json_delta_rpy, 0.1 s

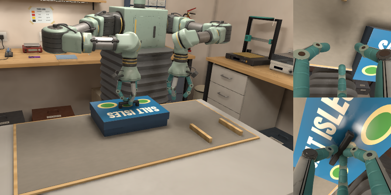R 375 -259 101, 7 -3 -100, -99 14 -8, 9, tips 0 -18 146, 7 7 142, -7 7 142. L 451 -59 124, 1 0 -100, 53 -85 1, 59, tips 0 38 147, 32 -19 147, -33 -19 147. Base. Camera 1226 -780 501, -76 55 -36, 56 82 6

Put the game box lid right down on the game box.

{"right": {"grip": 0.00, "thumb": {"thumb_x": 0.0, "thumb_y": -8.0, "thumb_z": 3.8}, "index": {"index_x": 3.9, "index_y": 4.4, "index_z": 2.9}, "middle": {"middle_x": -3.7, "middle_y": 5.1, "middle_z": 3.4}}}
